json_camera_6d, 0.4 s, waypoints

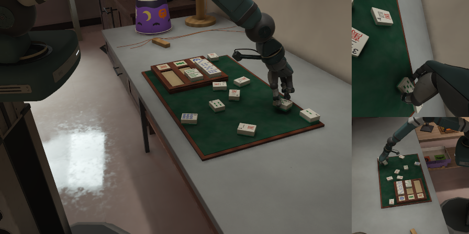R 312 -46 986, 12 99 12, 71 -17 68, 17, tips 15 24 124, 16 70 125, 7 44 71. Base. Camera 1412, -6 -85 -53
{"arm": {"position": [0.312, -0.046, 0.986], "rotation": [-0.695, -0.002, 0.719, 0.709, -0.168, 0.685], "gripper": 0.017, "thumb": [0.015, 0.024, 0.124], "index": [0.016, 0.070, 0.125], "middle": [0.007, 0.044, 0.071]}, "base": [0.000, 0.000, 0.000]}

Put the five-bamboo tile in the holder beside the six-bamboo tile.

{"arm": {"position": [0.248, -0.114, 1.018], "rotation": [-0.807, 0.137, 0.575, 0.547, -0.194, 0.814], "gripper": 0.003, "thumb": [0.015, 0.029, 0.123], "index": [0.016, 0.065, 0.124], "middle": [0.007, 0.044, 0.066]}, "base": [0.000, 0.000, 0.000]}
